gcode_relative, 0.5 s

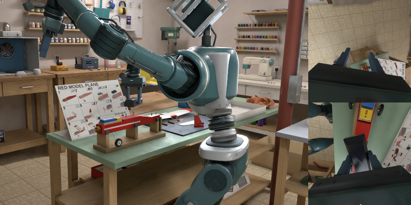R 416 -116 211, -1 -1 -100, 100 8 -1, 49. L 485 413 466, 35 7 -93, 69 -70 21, 56. Base. Camera -329 1275 517, 41 -89 -19, -91 -42 2

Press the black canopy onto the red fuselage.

T1 G91 G1 X39.8 Y114.5 Z-17.7 A-0.2 B-0.2 C-19.7 S39.0
